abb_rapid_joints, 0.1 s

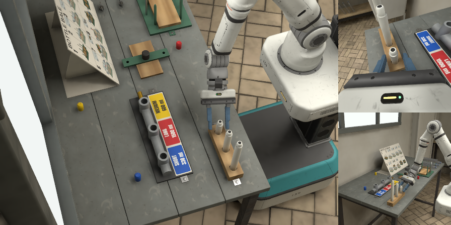R joints 0 30 139 98 51 14, 451 173 60, 23 77 -60, 96 -28 0, 46. Torso joints 499. Base. Camera 937 976 1617, -19 -49 -85, -94 34 1
MoveAbsJ [-0.3,29.5,139.1,98.0,50.9,14.2], vmax, fine, tool0;
g_MoveTo 45.8;
Set_torso [499.4];
Set_base [0.0,0.0,0.0];

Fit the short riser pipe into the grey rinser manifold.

MoveAbsJ [-2.1,30.4,138.7,100.2,50.5,13.6], vmax, fine, tool0;
